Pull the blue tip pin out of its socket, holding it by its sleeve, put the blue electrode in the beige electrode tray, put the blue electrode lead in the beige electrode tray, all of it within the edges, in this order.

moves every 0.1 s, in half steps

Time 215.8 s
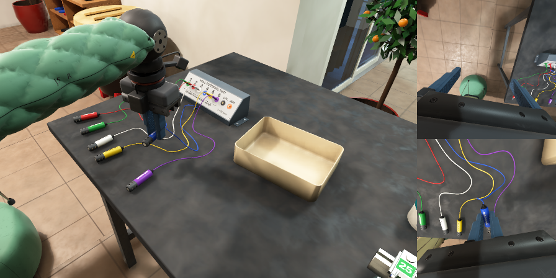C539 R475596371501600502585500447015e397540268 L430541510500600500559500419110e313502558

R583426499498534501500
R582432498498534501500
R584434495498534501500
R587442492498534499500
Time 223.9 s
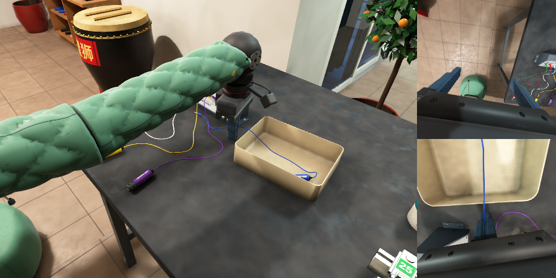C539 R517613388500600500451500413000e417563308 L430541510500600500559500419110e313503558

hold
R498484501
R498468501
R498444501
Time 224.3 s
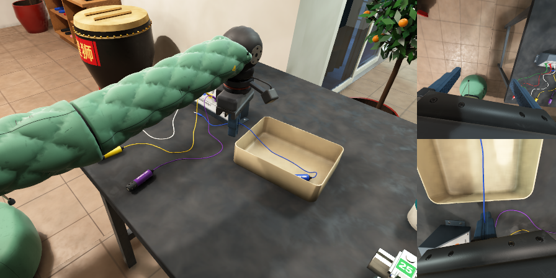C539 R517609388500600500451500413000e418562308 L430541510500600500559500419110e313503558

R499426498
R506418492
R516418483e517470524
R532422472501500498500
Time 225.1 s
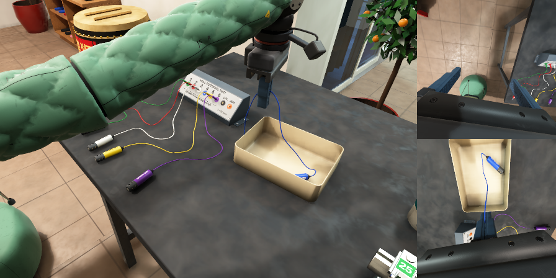C539 R530582377502600500451501413000e422550311 L430541510500600500559500419110e313502558

R558448448499500496500
R556448449500500494500
R556450449
R553452452499500496500
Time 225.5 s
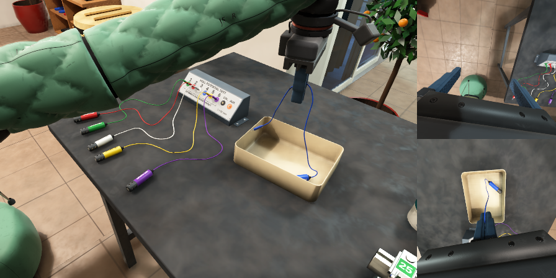C539 R545570364505600501452503413000e425543318 L430541510500600500559500419110e312502558

R548456457499500496500
R535466469
R519478480499500496500
R507488490
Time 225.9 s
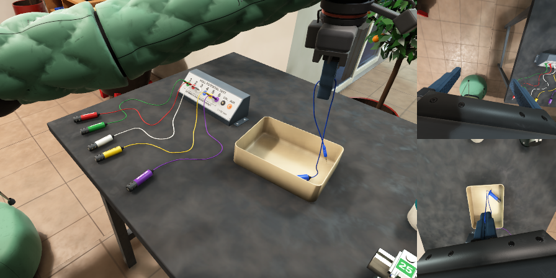C539 R553565358506600501452504413000e428536325 L430541510500600500559500419110e312502558

R499492496
hold
hold
hold
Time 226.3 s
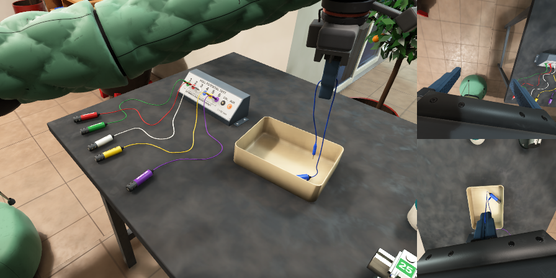C539 R553565358507600500452503413000e428536325 L430541510500600500559500419110e312502558

hold
hold
hold
hold
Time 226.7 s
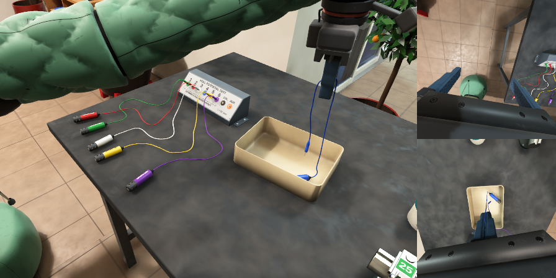C539 R553565358507600500452503413000e428536325 L430541510500600500559500419110e312502558

R494498502
R491506505
R486520510499500502500
R478540519499500504500e507514525
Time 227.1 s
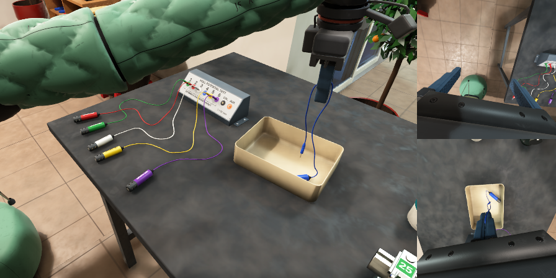C539 R552567358506600500452503413000e428538324 L430541510500600500559500419110e312502558

R472558527500500506500
R468566526500500508500
R467568530502500508500
R468566528
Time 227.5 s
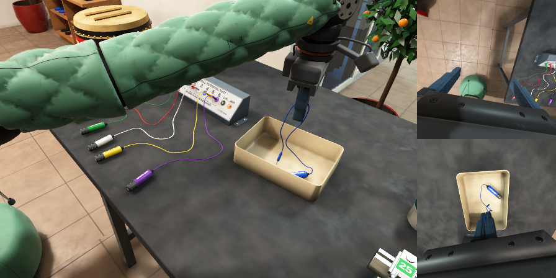C539 R545583365500600500452500413000e426545322 L430541510500600500559500419110e312502558

R470564525
R470562525
R472560527
R477556521
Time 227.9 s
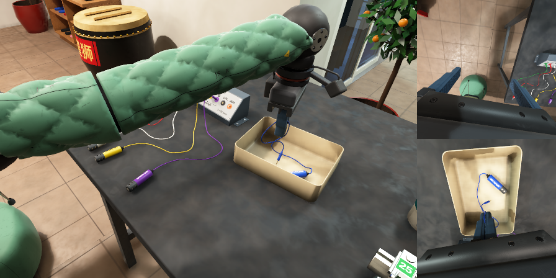C539 R540598371500600500451500413000e424553318 L429541510500600500559500419110e312502558

R480554516e504524522
R486546510
R491540505
R497532503
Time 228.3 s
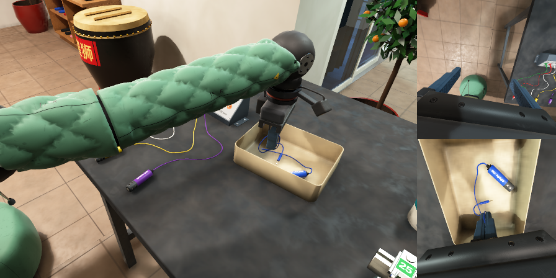C539 R538608373500600500452500413000e422557317 L430541510500600500559500419110e312502558

R496524501500500500520
R496512499
hold
hold
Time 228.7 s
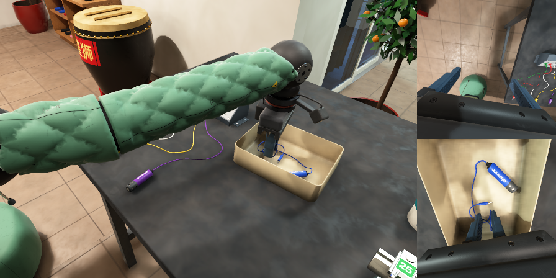C539 R538611373500600500452500413020e422559318 L430541510500600500559500419110e312502558

hold
hold
hold
R498482501
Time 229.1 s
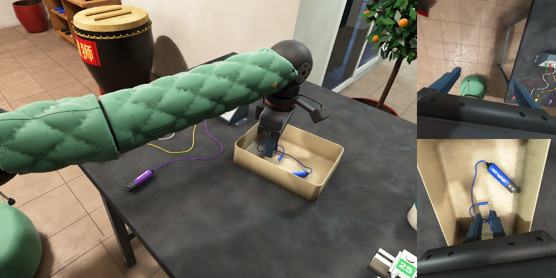C539 R538611372500600500452500413020e422559318 L430541510500600500559500419110e312502558

R498464501
R496434501
R496410499500500500529
R496392499
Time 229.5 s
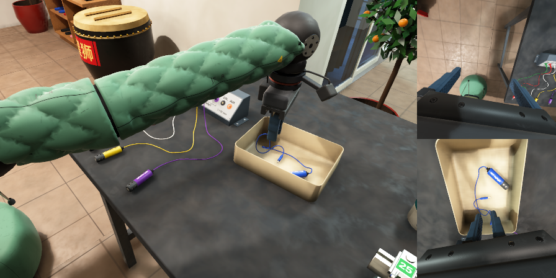C539 R538596372500600500452500413024e423555317 L430541510500600500559500419110e312502558

R496388501500500500540e519458530
R497392503500500500540e522456535
R498402501500500500533e518460534
R496428501
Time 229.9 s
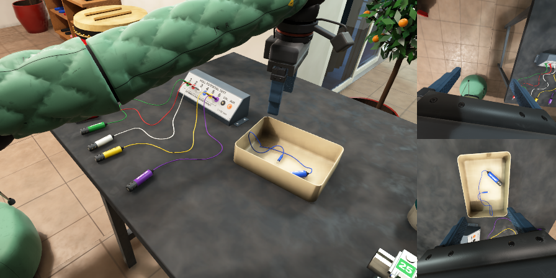C539 R538575373500600500452500412090e425546318 L430541510500600500559500419110e312502558

R496454499
R496476499
hold
hold
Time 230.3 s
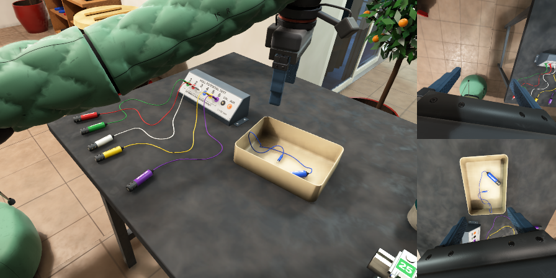C539 R538571372500600500452500413090e425544318 L430541510500600500559500419110e313502558

R492504502500502500493
R486516502500506500470
R478536502500510500500
R470554504500514500460
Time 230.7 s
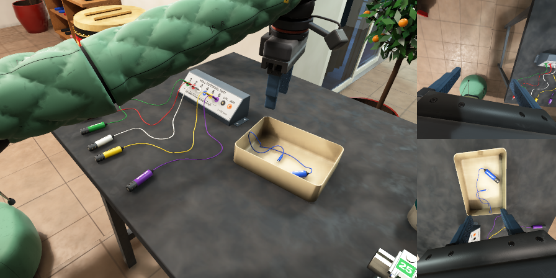C539 R535577373500600500447500415051e424546316 L430541510500600500559500419110e312502558

R466566505500518500471
R465568508500518500485
R471562506500512500500
R480554504501506502500
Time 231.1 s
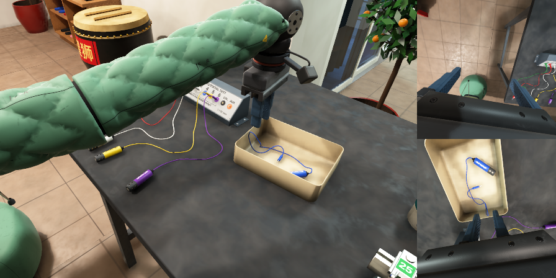C539 R529592374500600500438500421029e421554310 L430541510500600500559500419110e312502558

R490550503e500518516
R493550504
R496536501
R494524502
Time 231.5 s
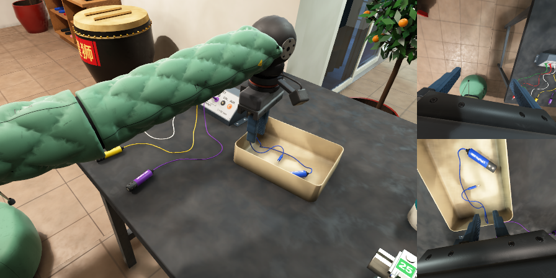C539 R528602375499600500438499422029e420557309 L430541510500600500559500419110e312502558

R496508499
hold
hold
R496494501499500498472
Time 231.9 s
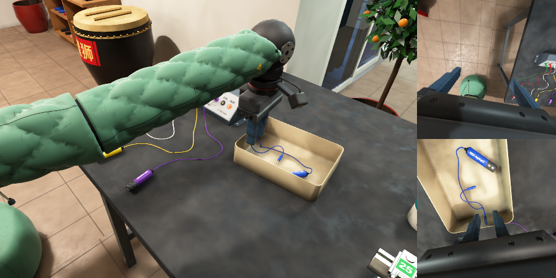C539 R528603375499600500438500422029e419558309 L430541510500600500559500419110e312502558

hold
R498496501
hold
hold
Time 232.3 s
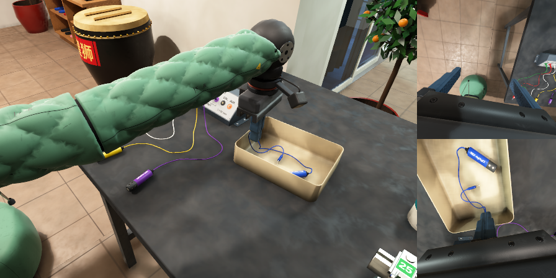C539 R528603375500600500438500422000e419558309 L430541510500600500559500419110e312502558

hold
R495498491
R495504483
R495512474
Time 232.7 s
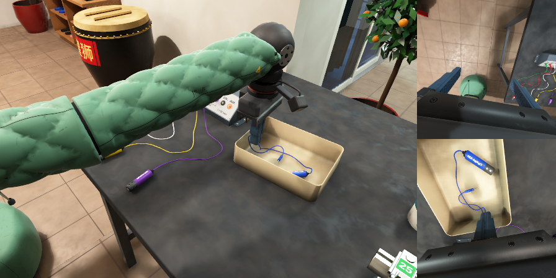C539 R528604372500600500438500422000e419558308 L430541510500600500559500419110e313502558

R496518470
R496524472
R497526482
R497524490
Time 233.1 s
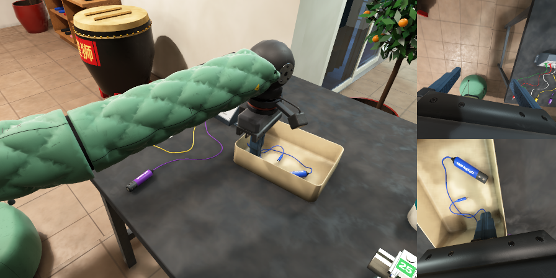C539 R528610367500600500438500422000e417559305 L430541510500600500559500419110e312502558

R499518496500500500516
R498506499
R498500499
hold
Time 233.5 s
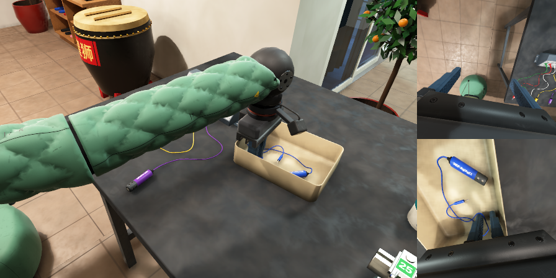C539 R528613367500600500438500422016e417560305 L430541510500600500559500419110e312502558

hold
hold
R496484501
R496472501
R498452501
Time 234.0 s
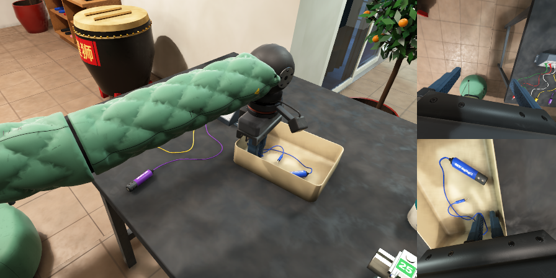C539 R528610367500600500438500422016e417560304 L430541510500600500559500419110e312502558

R498432501500500500512
R500416500
R503408503500500500540e521472531
R510402506500500500535e523468539
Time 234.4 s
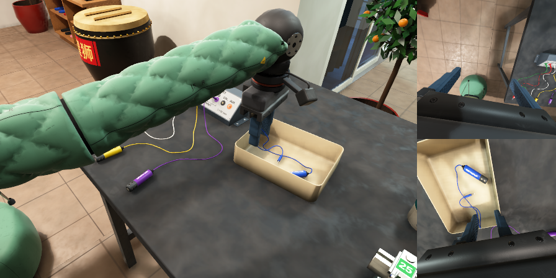C539 R529594367500600500438500422046e418554305 L430541510500600500559500419110e312502558

R514404506500500500536e526470547
R512416507e527474551
R512426505500500500509
R507446504
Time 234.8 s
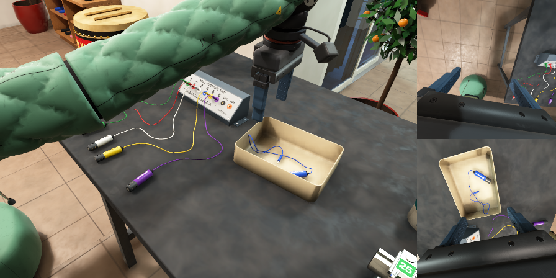C539 R532577368499600500438500422090e422547310 L430541510500600500559500419110e313502558

R503464503
R498482501
hold
hold
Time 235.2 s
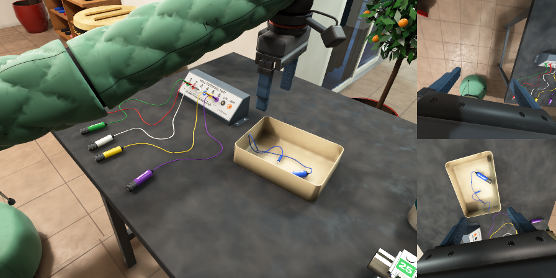C539 R533572368500600500438500422090e423546311 L430541510500600500559500419110e312503558

hold
R496496501
hold
hold
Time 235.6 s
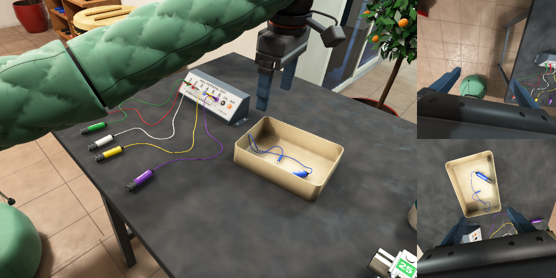C539 R533572369500600500438500422090e423546312 L430541510500600500559500419110e312502558

hold
hold
hold
hold
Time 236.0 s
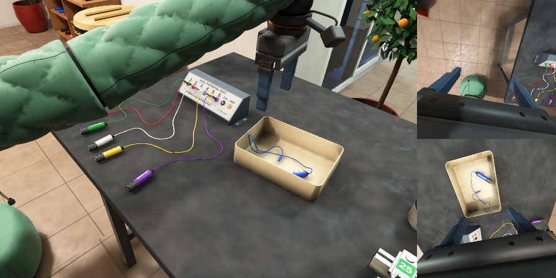C539 R533572369500600500438500422090e423546312 L430541510500600500559500419110e312502558

hold
hold
hold
hold
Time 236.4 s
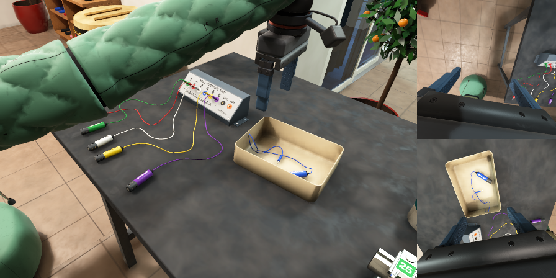C539 R533572369500600500438500422090e423546312 L430541510500600500559500419110e312503558

done
